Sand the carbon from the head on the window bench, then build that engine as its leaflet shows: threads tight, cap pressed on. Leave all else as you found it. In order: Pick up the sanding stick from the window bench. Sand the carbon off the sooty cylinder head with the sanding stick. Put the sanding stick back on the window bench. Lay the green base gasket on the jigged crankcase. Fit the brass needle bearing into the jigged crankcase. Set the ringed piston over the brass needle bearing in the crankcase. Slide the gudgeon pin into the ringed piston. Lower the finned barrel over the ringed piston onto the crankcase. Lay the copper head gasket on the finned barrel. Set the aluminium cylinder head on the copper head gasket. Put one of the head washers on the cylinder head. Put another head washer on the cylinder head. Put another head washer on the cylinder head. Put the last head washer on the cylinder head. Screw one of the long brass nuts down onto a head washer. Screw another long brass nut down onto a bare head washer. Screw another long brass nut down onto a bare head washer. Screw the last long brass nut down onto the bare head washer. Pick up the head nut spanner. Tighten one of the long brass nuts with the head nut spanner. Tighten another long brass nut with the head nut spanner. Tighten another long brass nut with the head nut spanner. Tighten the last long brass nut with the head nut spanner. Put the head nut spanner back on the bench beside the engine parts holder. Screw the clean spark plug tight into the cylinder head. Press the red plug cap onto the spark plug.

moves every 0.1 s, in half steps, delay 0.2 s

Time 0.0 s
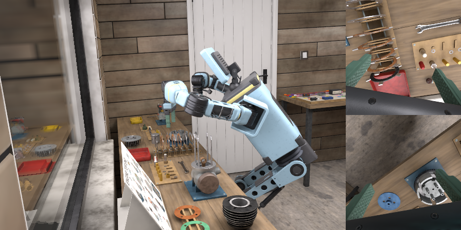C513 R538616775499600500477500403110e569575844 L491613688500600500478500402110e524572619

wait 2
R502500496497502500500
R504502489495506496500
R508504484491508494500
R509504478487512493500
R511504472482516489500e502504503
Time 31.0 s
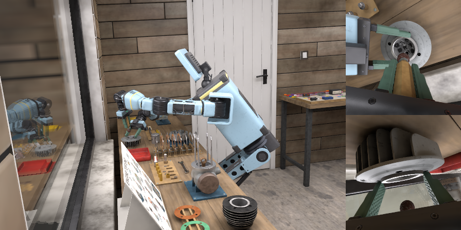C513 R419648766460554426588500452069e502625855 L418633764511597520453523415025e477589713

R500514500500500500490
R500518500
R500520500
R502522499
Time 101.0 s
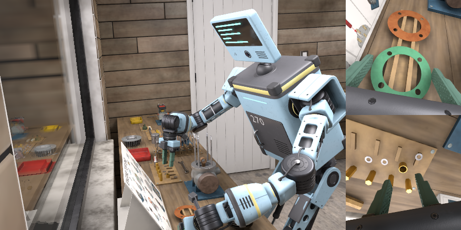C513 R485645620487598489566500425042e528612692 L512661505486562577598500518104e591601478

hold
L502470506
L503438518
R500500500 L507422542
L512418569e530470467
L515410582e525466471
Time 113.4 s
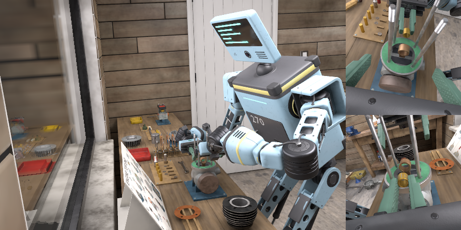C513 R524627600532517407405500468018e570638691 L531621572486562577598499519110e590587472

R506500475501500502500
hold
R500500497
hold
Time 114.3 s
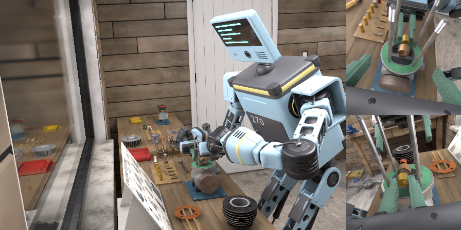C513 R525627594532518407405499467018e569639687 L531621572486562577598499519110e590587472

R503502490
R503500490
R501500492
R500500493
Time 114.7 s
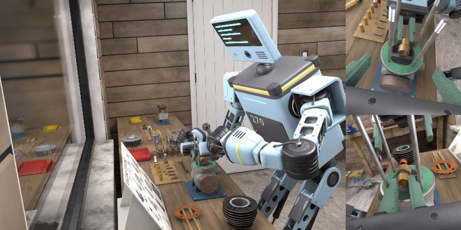C513 R526628592532518407405499467018e569640686 L531621572486562577598499519110e590587472

R497500492
R497500492500502500500
R500500490500508500500
R502502493500514500500
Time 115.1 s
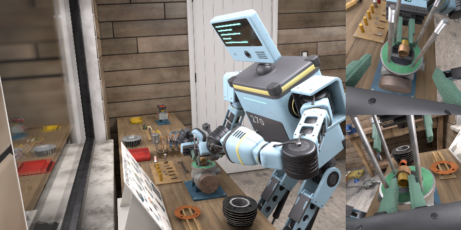C513 R526628591532519407406499467018e568640686 L531621572486563577598499519110e590587472

R502502496500518500500
R502500496500516500500
R502500493500510500500
R502500493
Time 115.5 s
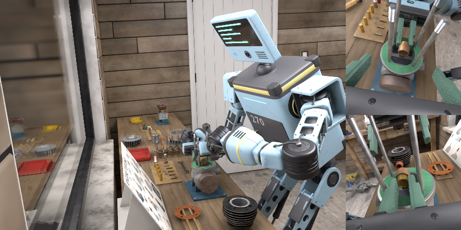C513 R526628589523518405403499476018e573641686 L531621572486562577598499519110e590587472

hold
hold
R502500499
R500500500500500500510
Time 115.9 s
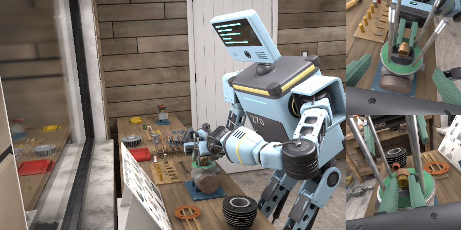C513 R526628588519518403402499481018e576641686 L531621572486562577598499519110e590587472

R500500500500500500507
hold
hold
R500500503
R498502514
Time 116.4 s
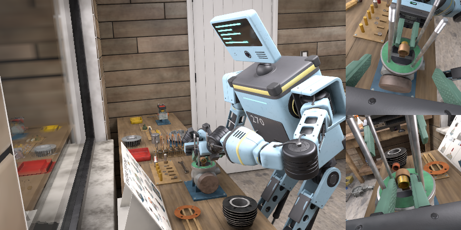C513 R526628588519518403402499481025e576641686 L531621572486562577598499519110e590587472

R495506524
R496504518
hold
hold
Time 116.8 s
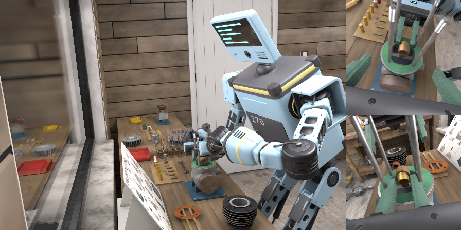C513 R526628591519518403402499481025e576641688 L531621572486562577598499519110e590587472

R500500500500500500475
hold
hold
hold
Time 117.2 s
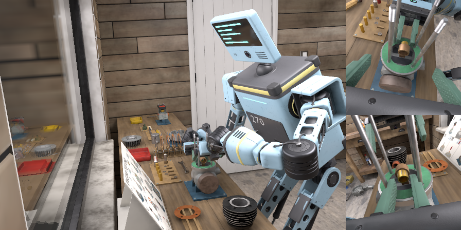C513 R526628592519518403402499481020e576640688 L531621572486562577598499519110e590587472

hold
R501500494
R502500489
R502500486
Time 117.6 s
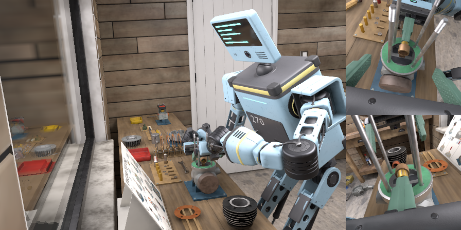C513 R526628592519518403402499481000e576640688 L531621572486562577598499519110e590587472

R503500488
R503500490
R501500492
hold
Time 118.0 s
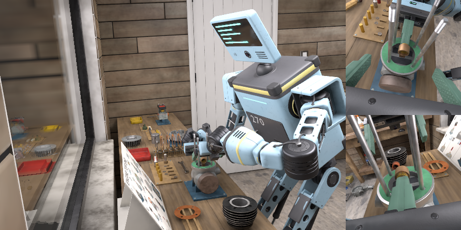C513 R526628589519518403402499481000e576641687 L531621572486562577598499519110e590587472

hold
hold
R495496524 L495472486
R492488549e507490525 L491442472
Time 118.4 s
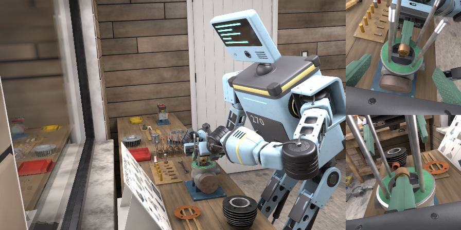C513 R526628588519518403402499481000e576641686 L531621572486562577598499519110e590587472

R500476556 L488420461
R514466552 L484410457
R533448553 L486414458
R543434560 L489424463
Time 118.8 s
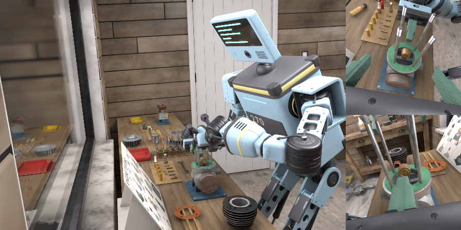C513 R526625598519518403402499481000e577639691 L529607565485563577598499519110e591582470

R539434578 L491440472e504468492
R530446595e542468556 L493458480
R516462606e545468546 L496478491
R503474613e540470540
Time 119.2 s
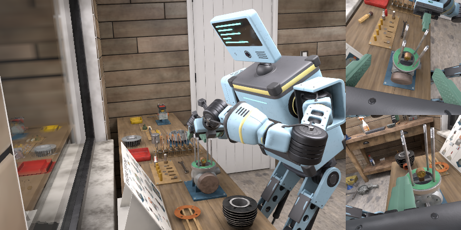C513 R534612614519519404402499481000e583634703 L527592558485563577598499519110e592574467

R493484616e533472533
R487492615e523476527
R488494602e514478522 L500500500
R490494586e508482517
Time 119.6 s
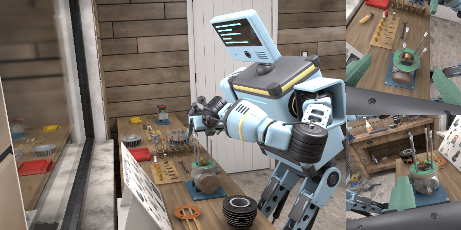C513 R535606638519519404402499481000e592627712 L526590557486563577598499519110e592572467

R494494568e504486515
R495496549e501490512
R496498528
hold
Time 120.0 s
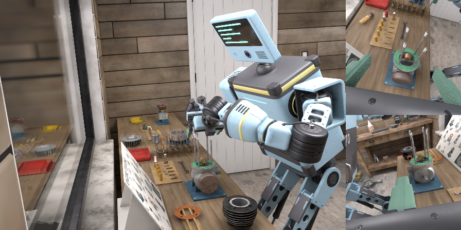C513 R533605656519518404402499481000e595623716 L526591557486563577598499519110e592572467

hold
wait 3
B500497498
B499491495
B499484492
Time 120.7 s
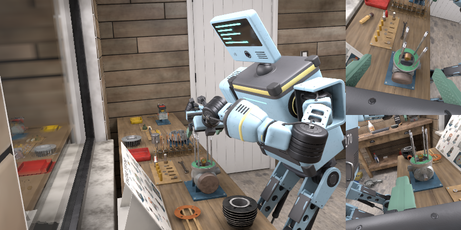C513 R533605658519518404402499481000e595622717 L526591557486563577598499519110e592572467

B498479489
B498474486
L500500500 B498470483
B497468482
